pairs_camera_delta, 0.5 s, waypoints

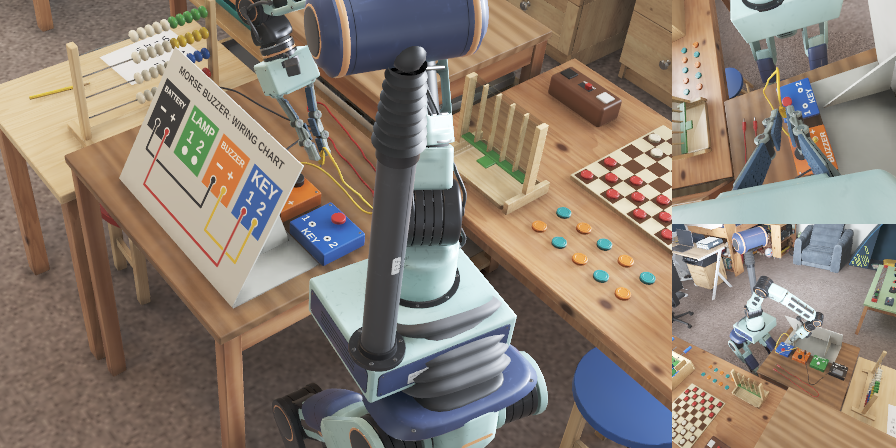R -35 -141 1897, 35 89 29, -81 44 -37, 11. Base. Camera 2110, 4 -72 -69

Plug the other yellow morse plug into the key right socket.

position x=+12 y=+99 z=-16 rotation rx=-12.4 ry=+0.4 rz=-2.8 grip=-11 | base forward=+0 left=+0 turn_left=+0.0
